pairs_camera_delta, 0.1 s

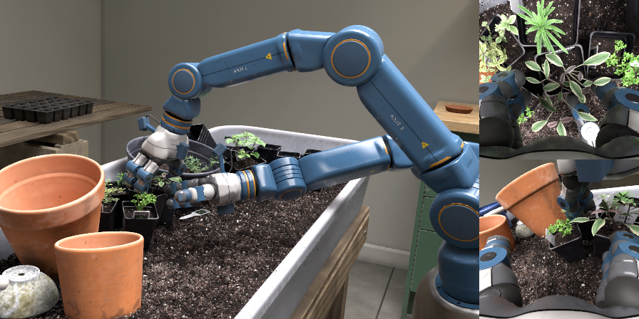R -115 70 1083, -96 14 -25, -25 6 97, 115, tips 0 -72 115, 15 71 117, -15 71 117. L -172 42 1142, -36 88 29, 53 -6 85, 76, tips 0 50 116, 15 -49 117, -15 -48 117. Camera 455, 6 -97 -25

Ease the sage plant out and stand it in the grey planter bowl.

R: thumb thumb_x=+0 thumb_y=+0 thumb_z=+0 index index_x=+0 index_y=+0 index_z=+0 middle middle_x=+0 middle_y=+0 middle_z=+0 | L: position x=+6 y=+0 z=-3 grip=+24 thumb thumb_x=+0 thumb_y=+13 thumb_z=+0 index index_x=+0 index_y=-14 index_z=+0 middle middle_x=+0 middle_y=-14 middle_z=+0
